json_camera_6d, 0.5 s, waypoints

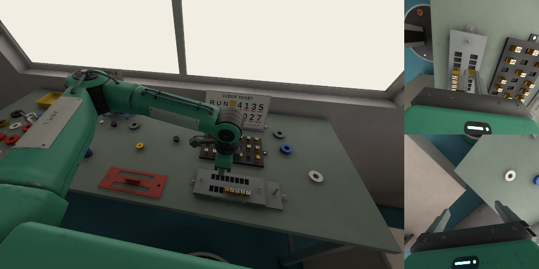R 602 94 380, 1 70 71, -70 -50 50, 110. L 68 119 553, 0 69 72, 18 -71 68, 15. Base. Camera 570, 0 -70 -72
{"right": {"position": [0.602, 0.094, 0.380], "rotation": [-0.711, 0.505, -0.489, -0.703, -0.504, 0.501], "gripper": 0.110}, "left": {"position": [0.068, 0.119, 0.553], "rotation": [-0.984, -0.128, 0.126, 0.180, -0.713, 0.678], "gripper": 0.015}, "base": [0.000, 0.000, 0.000]}

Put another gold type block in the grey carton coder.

{"right": {"position": [0.602, 0.094, 0.380], "rotation": [-0.711, 0.505, -0.489, -0.703, -0.505, 0.501], "gripper": 0.110}, "left": {"position": [0.066, 0.173, 0.543], "rotation": [-0.984, -0.127, 0.127, 0.179, -0.707, 0.684], "gripper": 0.009}, "base": [0.000, 0.000, 0.000]}
